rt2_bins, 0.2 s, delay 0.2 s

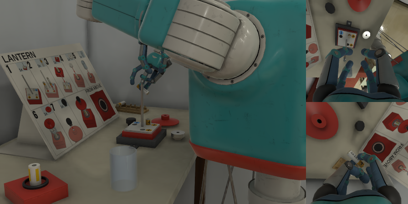R 543 -169 117, 27 42 -87, 91 19 37, 6, tips 0 23 85, 11 0 124, 0 43 123, -14 0 126. L 401 -56 207, -18 7 -98, -17 -99 -4, 31, tips 0 22 123, 22 0 123, 0 -23 123, -23 0 123. Base. Camera -231 739 357, 61 -76 -24, -78 -63 0

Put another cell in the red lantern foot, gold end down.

0 114 135 133 150 158 94 243 128 128 128 128 128 128 128 128 128 128 128 128 128 128 128 127 149 174 191 128 128 128 128 128 128 128 128 128 128 128 128 128 128 128
